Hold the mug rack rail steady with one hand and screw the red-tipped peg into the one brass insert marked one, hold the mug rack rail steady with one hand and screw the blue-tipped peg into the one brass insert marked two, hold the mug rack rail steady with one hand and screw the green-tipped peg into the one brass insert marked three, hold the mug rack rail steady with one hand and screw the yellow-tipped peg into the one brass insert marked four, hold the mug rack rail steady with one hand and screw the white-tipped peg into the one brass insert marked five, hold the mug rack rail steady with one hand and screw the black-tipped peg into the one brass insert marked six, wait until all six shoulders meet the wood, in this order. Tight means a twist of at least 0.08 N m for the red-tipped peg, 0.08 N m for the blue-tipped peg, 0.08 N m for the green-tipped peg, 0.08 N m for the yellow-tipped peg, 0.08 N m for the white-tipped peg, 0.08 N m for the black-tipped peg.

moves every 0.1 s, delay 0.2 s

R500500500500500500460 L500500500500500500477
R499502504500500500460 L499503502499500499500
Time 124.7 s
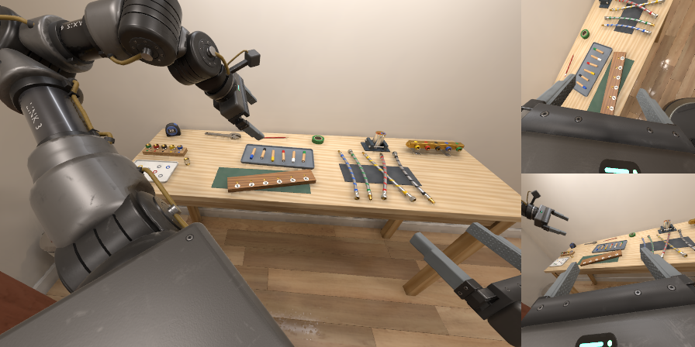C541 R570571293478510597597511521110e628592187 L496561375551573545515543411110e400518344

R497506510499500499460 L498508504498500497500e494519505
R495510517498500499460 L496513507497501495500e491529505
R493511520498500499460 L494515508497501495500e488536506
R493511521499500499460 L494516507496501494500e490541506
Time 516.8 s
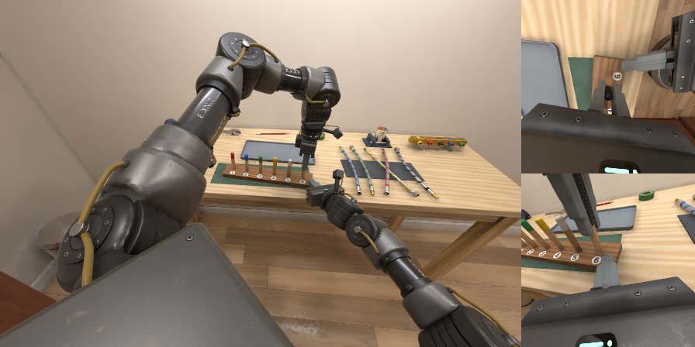C541 R544627384482533593598500519000e573597259 L538617392500600500461500408013e485528367

L500501500499553500500
L500501500499550500500
L500501500499532500500
hold
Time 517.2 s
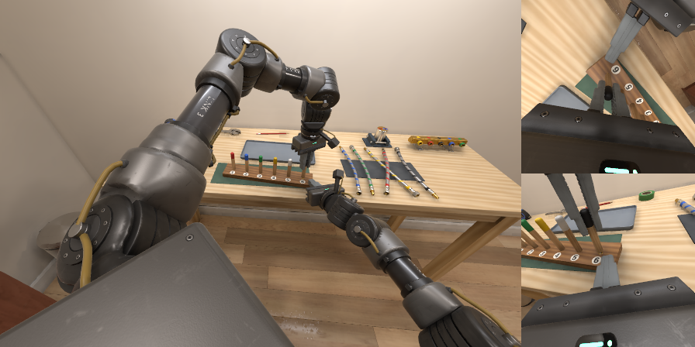C541 R544627384482533593598500519000e573597259 L539617392500600500407500463013e486526366

L500501500500502501500
hold
hold
L500501501499499500515
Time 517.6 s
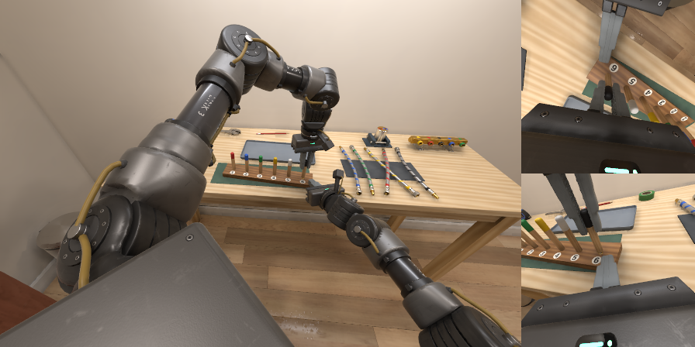C541 R544627384482533593598500519000e573597259 L539617392500600500402500482013e486525366

L500501501499495500510
L500501501500476501500
L501500501500456501500
L501501500500446500500
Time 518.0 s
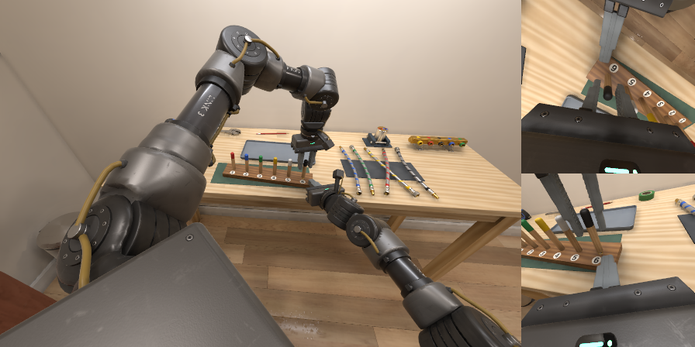C541 R544627384482533593598500519000e573597259 L539617392500600499403500475028e486525366

L501501501500444500500
L500501501500444500500
L500501501500444501500
L500501500500444501500
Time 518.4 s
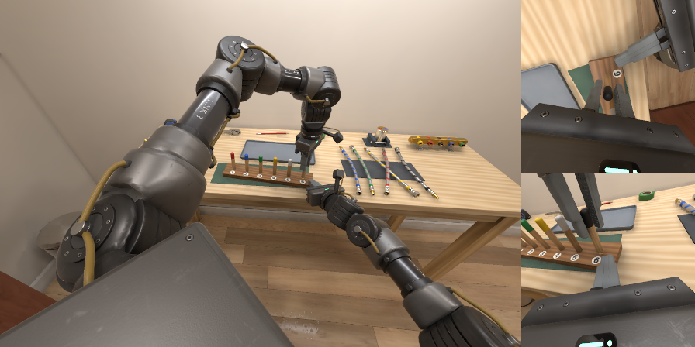C541 R544627384482533593598500519000e573597259 L539617392500600499441499420023e485529367

L501501501501444500500e500502501
L501501501501443500500
L501500501500444500500e501498499
L500501501500443500500
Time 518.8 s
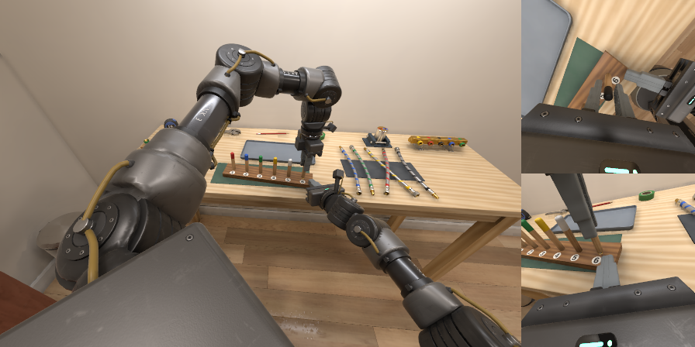C541 R544627384482533593598500519000e573597259 L539617392500600500529500404023e484533369

L500500501500444500500e500499500
L500501500500444501500e501497499
L501501500500444501500e501498499
L501501500500443500500e501500500
